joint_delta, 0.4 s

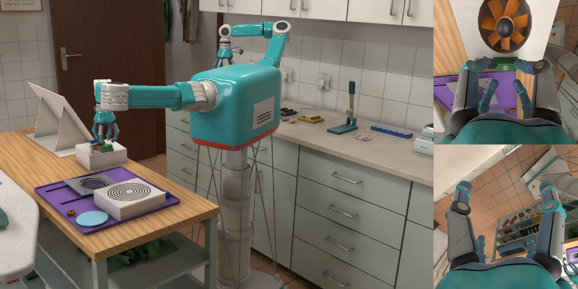R joints -1 126 15 113 -52 86 117, 326 -420 288, 0 0 -100, 0 100 0, 126, tips 0 -73 123, 72 0 123, 0 72 123, -72 0 123. L joints 60 89 -58 117 -85 83 -26, 391 398 119, 2 -1 -100, 38 -93 2, 43, tips 0 28 123, 27 0 123, 0 -29 123, -28 0 123. Torso joints 454. Base. Camera -953 1677 710, 51 -80 -32, -84 -54 1

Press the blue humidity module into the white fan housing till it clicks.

Ri500500500r500500500 L513505509498515518498499t500499500i500500500m500500500r499500501 B500500500
